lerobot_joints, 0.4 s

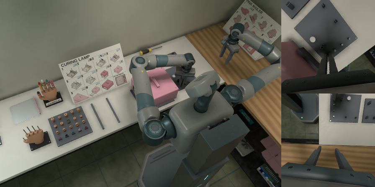R joints 99 89 -80 121 -80 106 -50, 398 -521 188, 0 0 -100, 99 -12 0, 60. L joints 91 -13 -99 91 -89 81 72, 432 -223 31, 0 0 -100, -54 -84 0, 8. Torso joints 626. Base. Camera -354 589 1464, 49 -30 -82, -47 -88 4
{"right_j1.pos": 98.6, "right_j2.pos": 89.3, "right_j3.pos": -80.0, "right_j4.pos": 121.0, "right_j5.pos": -80.3, "right_j6.pos": 105.6, "right_j7.pos": -50.1, "right_grip.pos": 47, "left_j1.pos": 91.5, "left_j2.pos": -13.3, "left_j3.pos": -99.0, "left_j4.pos": 91.2, "left_j5.pos": -88.9, "left_j6.pos": 80.7, "left_j7.pos": 71.6, "left_grip.pos": 6, "t1.pos": 625.5, "forward.pos": 0.0, "left.pos": 0.0, "turn_left.pos": 0.0}

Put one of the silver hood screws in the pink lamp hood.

{"right_j1.pos": 98.6, "right_j2.pos": 89.3, "right_j3.pos": -80.0, "right_j4.pos": 121.0, "right_j5.pos": -80.2, "right_j6.pos": 105.6, "right_j7.pos": -50.1, "right_grip.pos": 47, "left_j1.pos": 93.6, "left_j2.pos": -12.0, "left_j3.pos": -96.9, "left_j4.pos": 92.6, "left_j5.pos": -87.0, "left_j6.pos": 81.9, "left_j7.pos": 73.5, "left_grip.pos": 0, "t1.pos": 625.5, "forward.pos": 0.0, "left.pos": -0.1, "turn_left.pos": 0.0}
